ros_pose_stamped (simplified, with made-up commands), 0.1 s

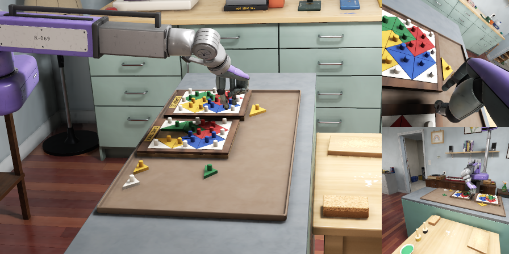R 737 -48 72, 0 -1 -100, 66 75 -1, 6, tips 15 30 122, 15 66 123, 6 36 87, -9 32 78, -18 32 70. Base. Camera 631 -1771 688, -1 93 -37, 100 -2 -6
pose: {position: {x: 0.7371, y: -0.0477, z: 0.0719}, orientation: {x: 0.356, y: 0.935, z: -0.004, w: 0.000}}
gripper: {position: 0.0065}
thumb: {thumb_x: 0.0146, thumb_y: 0.0296, thumb_z: 0.1222}
index: {index_x: 0.0152, index_y: 0.0662, index_z: 0.1227}
middle: {middle_x: 0.0063, middle_y: 0.0360, middle_z: 0.0869}
ring: {ring_x: -0.0085, ring_y: 0.0316, ring_z: 0.0781}
little: {little_x: -0.0180, little_y: 0.0319, little_z: 0.0698}
base: {forward: 0.0000, left: 0.0000, turn_left: 0.000}

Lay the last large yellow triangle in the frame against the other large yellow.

pose: {position: {x: 0.7855, y: -0.0022, z: 0.0708}, orientation: {x: 0.196, y: 0.981, z: -0.001, w: -0.002}}
gripper: {position: 0.0069}
thumb: {thumb_x: 0.0148, thumb_y: 0.0296, thumb_z: 0.1222}
index: {index_x: 0.0149, index_y: 0.0660, index_z: 0.1229}
middle: {middle_x: 0.0062, middle_y: 0.0361, middle_z: 0.0871}
ring: {ring_x: -0.0088, ring_y: 0.0310, ring_z: 0.0769}
little: {little_x: -0.0178, little_y: 0.0321, little_z: 0.0704}
base: {forward: 0.0001, left: 0.0001, turn_left: 0.000}
